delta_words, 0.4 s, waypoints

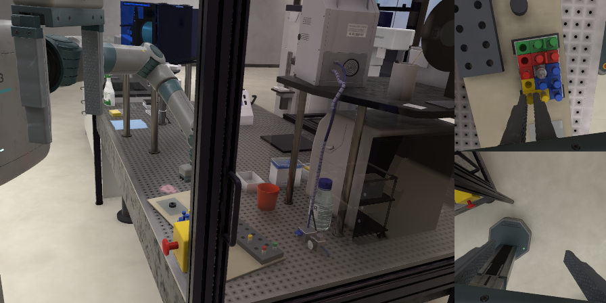R -197 150 505, 0 100 0, -14 0 -99, 128. L -59 669 1246, 0 100 0, -83 0 -56, 12. Base. Camera 1597, 2 34 94, 100 -7 0

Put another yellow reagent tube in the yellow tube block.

R right 0 tipaway 0 L right 1 up 11 near 1 open 15 B500500500
